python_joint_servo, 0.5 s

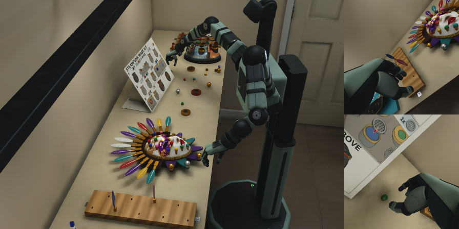R joints 132 57 -37 66 -20 -13 -24, 404 -703 60, -1 0 -100, 86 -51 -1, 19, tips 13 17 104, 13 62 105, 5 36 62, -8 34 55. L joints 159 10 -70 123 -57 -18 -49, 353 437 240, 0 1 -100, -98 18 0, 27, tips 13 -20 104, 18 -58 105, 3 -59 105, -10 -59 102. Torso joints 770. Base. Camera 602 1483 1249, -7 -80 -59, -99 10 -1
right.servo_j([2.299, 1.000, -0.648, 1.145, -0.354, -0.226, -0.410])
right.gripper.move(0.019)
right.move_thumb(0.013, 0.017, 0.104)
right.move_index(0.013, 0.062, 0.105)
right.move_middle(0.005, 0.036, 0.062)
right.move_ring(-0.008, 0.034, 0.055)
left.servo_j([2.769, 0.166, -1.222, 2.143, -0.992, -0.310, -0.847])
left.gripper.move(0.027)
left.move_thumb(0.013, -0.020, 0.104)
left.move_index(0.018, -0.058, 0.105)
left.move_middle(0.003, -0.059, 0.105)
left.move_ring(-0.010, -0.059, 0.102)
torso.move(0.770)
base.move(0.000, 0.000, 0.000)

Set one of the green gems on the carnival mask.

right.servo_j([2.233, 1.028, -0.586, 1.118, -0.348, -0.204, -0.424])
right.move_index(0.012, 0.062, 0.105)
left.servo_j([2.768, 0.168, -1.222, 2.144, -0.992, -0.307, -0.849])
left.gripper.move(0.026)
left.move_thumb(0.013, -0.019, 0.104)
left.move_index(0.018, -0.059, 0.105)
left.move_ring(-0.010, -0.059, 0.103)
torso.move(0.771)
